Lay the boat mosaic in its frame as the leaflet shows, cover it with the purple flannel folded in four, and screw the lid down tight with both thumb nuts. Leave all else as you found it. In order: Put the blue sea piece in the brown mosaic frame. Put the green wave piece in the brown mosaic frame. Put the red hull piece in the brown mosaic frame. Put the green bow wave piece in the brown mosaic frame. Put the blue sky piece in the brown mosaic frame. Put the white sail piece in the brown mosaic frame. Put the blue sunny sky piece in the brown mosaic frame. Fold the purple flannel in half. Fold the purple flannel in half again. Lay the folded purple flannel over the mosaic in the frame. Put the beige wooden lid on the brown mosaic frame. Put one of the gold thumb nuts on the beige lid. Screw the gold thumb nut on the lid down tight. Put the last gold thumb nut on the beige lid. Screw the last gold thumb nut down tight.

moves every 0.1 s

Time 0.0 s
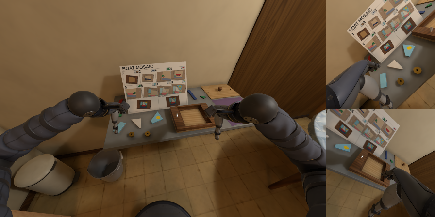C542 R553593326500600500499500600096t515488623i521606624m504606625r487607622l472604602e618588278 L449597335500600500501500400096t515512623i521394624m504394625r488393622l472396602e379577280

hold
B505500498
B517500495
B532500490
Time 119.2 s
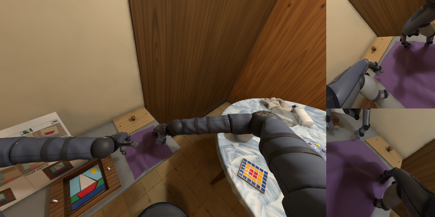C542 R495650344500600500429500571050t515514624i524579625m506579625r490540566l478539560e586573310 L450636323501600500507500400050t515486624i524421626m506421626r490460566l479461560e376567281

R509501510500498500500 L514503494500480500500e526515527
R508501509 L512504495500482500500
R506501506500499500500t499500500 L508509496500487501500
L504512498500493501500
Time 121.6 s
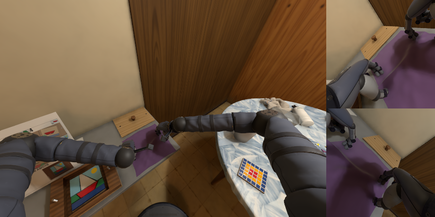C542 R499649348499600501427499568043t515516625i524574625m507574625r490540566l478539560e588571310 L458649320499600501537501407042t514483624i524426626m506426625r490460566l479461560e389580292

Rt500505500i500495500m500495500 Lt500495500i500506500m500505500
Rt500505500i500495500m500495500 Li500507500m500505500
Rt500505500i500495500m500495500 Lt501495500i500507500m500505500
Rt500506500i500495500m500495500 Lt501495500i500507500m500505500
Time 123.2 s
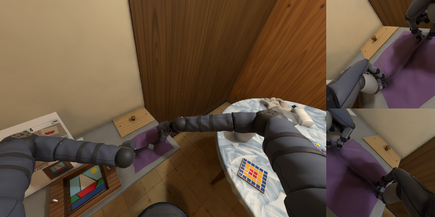C542 R498649349499600501427498568001t515533625i524550625m507549626r490540566l478539560e588571310 L458649320500600501537501407000t514465626i525452625m506451626r490460566l479461560e389579292

Rt501504499i499499500m499498499 Lt501492498i499503499m500502499
Rt501511497i498495498m499494497r500500498l501500499 Lt501486496i498506498m499505497r500500498l500499498
Rt502517495i497492497m499492496r500500497l501500497 Lt502481494i497508497m499508496r500500497l501500497
Rt502519494i498491497m499491496 Lt502480493i496508497m499508496l501499497
Rr500500497l501500497 Lr500500497l501499497
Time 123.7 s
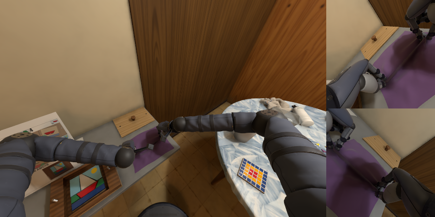C542 R498649349499600501427498568000t515534625i524549625m507548626r490540564l479539557e588571310 L458649320500600501537501407000t515463626i525452625m506451626r490460564l479461557e389579292

Rr500500497l501500497 Lr500500497
Rm498491495 Lr500500497l500500498
Rr500500497l500500498 Lr500500497l500500498
Rl500500498 Ll500500498
Rr500501497 Lr500499497l500499498
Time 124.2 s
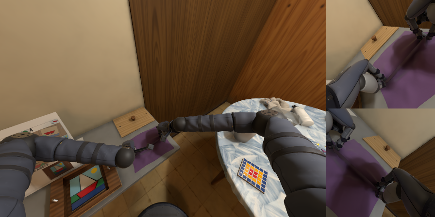C542 R498649349499600501427498568000t515534625i525548625m506548626r491540560l479539554e588571310 L458649321500600501537501407000t514463625i523452625m506451626r490460559l479460554e390579292

Rl500501498 Ll500499498
hold
Rr499501498 Lr499499499l500499499
Rl500501499 Ll500499499
Rr499501499
Rr500502499l500501499 Lr500499499
Rl500501500
Lr500498499
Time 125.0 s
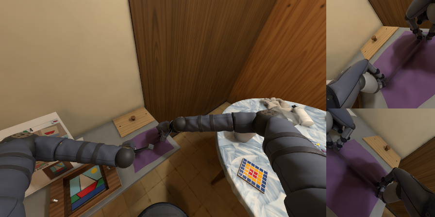C542 R498649348499600501427498568000t515534625i525548625m506548626r490543556l478541551e588571310 L458649321500600501537501407000t514463625i523452625m506451626r490458556l478458551e390579292

hold
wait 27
R500501500 L499500501
R500496500 L499495501
R500490500 L500490501
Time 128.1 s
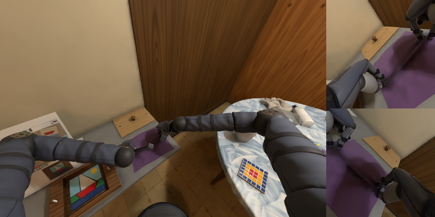C543 R499648348499600501427499568000t515534625i525548625m506548626r490543556l478542551e589571309 L458648320500600501537501407000t514463625i523452625m506451626r490457556l478458551e390579291

R500484499 L500485500
R500483499 L500484499
R500486500e500488502 L500487499
R499492501 L500493500
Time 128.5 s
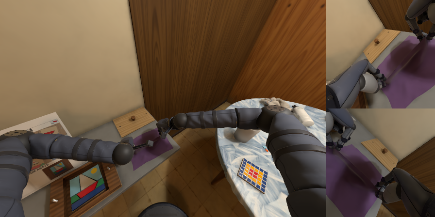C542 R498642348499600501427498568000t514534625i525548625m506548626r490543556l478542551e590566310 L458642320499600501537501407000t514463625i523452625m506451626r490457556l478458551e389577292

hold
R500500500 L500500500
hold
hold
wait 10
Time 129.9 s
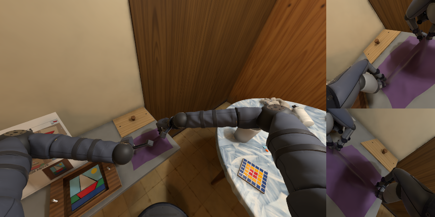C542 R498642348499600501427498568000t514534625i525548625m506548626r490543556l478542551e589566310 L458642320499600501537501407000t514463625i523452625m506451626r490457556l478458551e389576292

R500496501 L500496501
R499490502 L499491502
R497483504 L497483504
R496478505 L496477505e494485500
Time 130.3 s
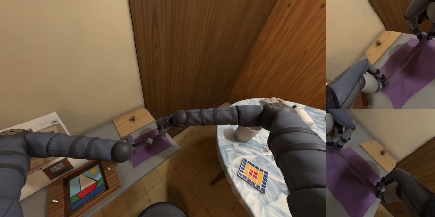C542 R498638349499600501427498569000t514534625i525548625m506548626r490543556l478542551e589563310 L457638321499600501537501407000t514463625i523452625m506451626r490457556l478458551e388574292

R495474507 L495475507e493482500
R493474509 L493475509e494483498
R490477514500500499500 L490477514
R487481519499501499500 L487481518
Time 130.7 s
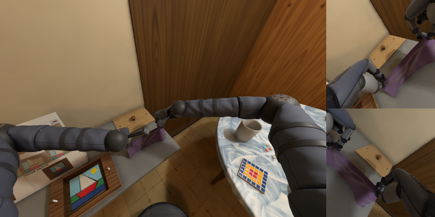C542 R494627353499600501427499569000t514534625i525548625m506548626r490543556l478542551e586556312 L454627326499600501537501407000t514463625i523452625m506451626r490457556l478458551e384567291

R484484522 L484483522500501500500
R482485524 L483485524
R483485524 L483486524
R484487523500501500500 L484487523499501499500
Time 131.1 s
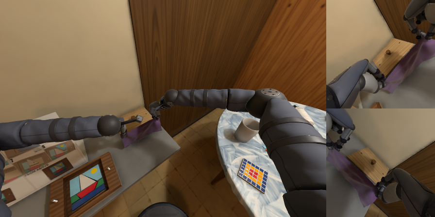C542 R487620363500600500428500569000t514534625i525548625m506548626r490543556l478542551e577554315 L447620336499600501536501407000t514463625i523452625m506451626r490457556l478458551e380562286

R488493517e481497504 L489493516
R494500509 L495501508
R502509499 L502510498
R508517491 L508516490e504505504
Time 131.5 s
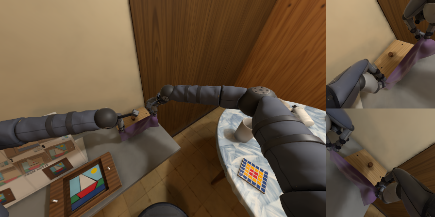C542 R484619368500600500428500570000t514534625i525548625m506548626r490543556l478542551e573554316 L445620340500600499535499406000t514463625i523452625m506451626r490457556l478458551e379561285

R511520486 L511519485
R511520484 L512520483
R512520483 L511521482
R512520482 L512520482
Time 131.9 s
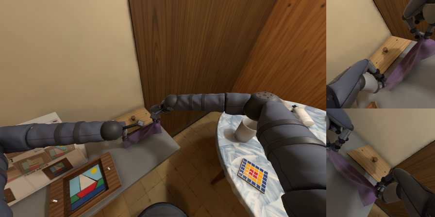C542 R489628361500600500428500570000t514534625i525548625m506548626r490543556l478542551e578558315 L449629333500600500535500406000t514463625i523452625m506451626r490457556l478458551e381566287

R512520482 L512519483
R513519483e511506496 L512519483
R512519483e512507495 L512519483
R511518484 L511518483
